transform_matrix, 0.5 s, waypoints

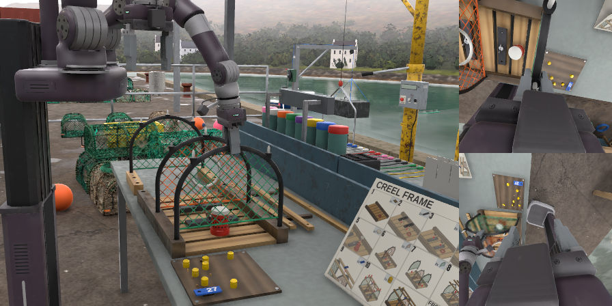R 232 -409 561, 0 1 -100, -87 -50 0, 74. L 468 -120 313, 13 4 -99, 23 -97 -1, 20. Base. Camera 259 -1454 591, 14 97 -21, 99 -14 2
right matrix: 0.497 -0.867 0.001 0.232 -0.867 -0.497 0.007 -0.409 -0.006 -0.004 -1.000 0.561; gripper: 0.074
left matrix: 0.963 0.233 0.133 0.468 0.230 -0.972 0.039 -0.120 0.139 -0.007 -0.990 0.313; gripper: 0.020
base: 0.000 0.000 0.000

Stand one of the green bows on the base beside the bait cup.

right matrix: 0.498 -0.867 0.001 0.232 -0.867 -0.498 0.006 -0.409 -0.004 -0.004 -1.000 0.561
left matrix: 0.963 0.234 0.133 0.468 0.231 -0.972 0.040 -0.120 0.139 -0.008 -0.990 0.300; gripper: 0.000
